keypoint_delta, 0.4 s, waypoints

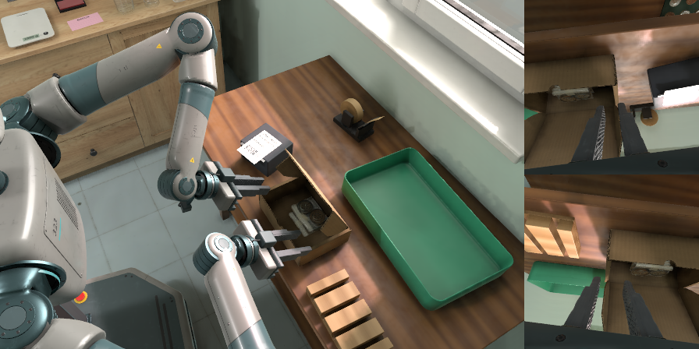R 90 922 486, 72 56 40, -46 -4 89, 38. L -3 921 654, 73 57 39, -49 4 87, 22. Camera 1035, 0 80 60, 100 0 0

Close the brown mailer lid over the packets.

R533472481524502463432559516 L520400506474506546479559431
